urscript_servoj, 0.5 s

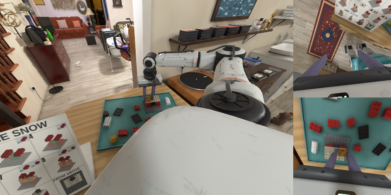R joints 73 94 -81 105 84 -79 -118, 361 -534 85, 7 -8 -99, 76 65 1, 37. L joints -2 128 44 120 -37 99 -129, 269 258 382, 0 0 -100, 0 -100 0, 128. Torso joints 375. Base. Head -60 40. Camera 112 -74 534, 38 -66 -65, -87 -50 0
servoj([1.2722, 1.6464, -1.4098, 1.8355, 1.4666, -1.3775, -2.0679]) # right
rq_move(182) # right
servoj([-0.0407, 2.2290, 0.7734, 2.0890, -0.6446, 1.7230, -2.2596]) # left
rq_move(0) # left
set_torso([0.375])
set_base([0.000, 0.000, 0.0000])
set_head([-1.0509, 0.7013])

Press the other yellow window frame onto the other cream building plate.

servoj([1.3179, 1.6393, -1.3293, 1.8307, 1.5123, -1.5151, -2.0799]) # right
set_head([-1.0492, 0.7013])
